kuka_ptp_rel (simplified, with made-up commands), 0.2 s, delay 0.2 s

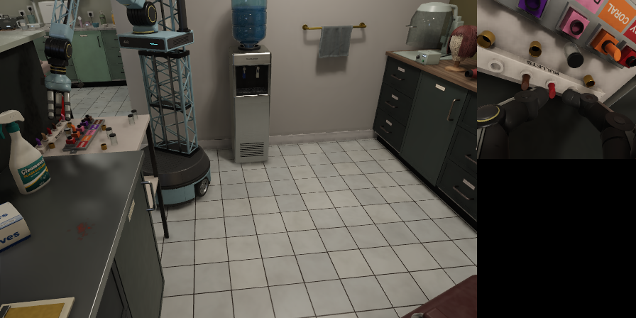R joints -9 51 1 93 -22 20 -26, 854 109 972, 31 -6 -95, 54 83 12, 17, tips 0 -23 175, 30 119 162, 0 18 176, -30 121 161. Torso joints 660. Base. Camera 1719 1396 1486, -78 -37 -50, -42 91 -2

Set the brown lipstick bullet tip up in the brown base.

PTP_REL {A1 0.78, A2 0.69, A3 -0.43, A4 0.58, A5 -0.18, A6 -1.79, A7 0.02}
GRIP(22.2)
SET_index({index_x 0.0, index_y 1.8, index_z -2.5})
